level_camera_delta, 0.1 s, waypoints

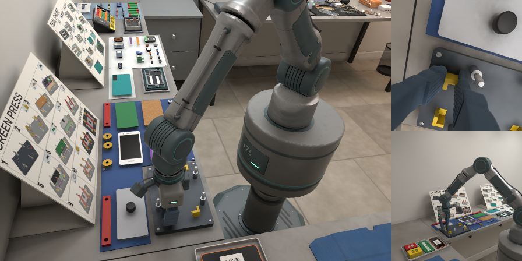R -28 633 435, -1 100 2, -22 -2 98, 17. Base. Camera 657, 4 64 77, 100 -6 0

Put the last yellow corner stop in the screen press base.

R500501500500500500510 B500500500
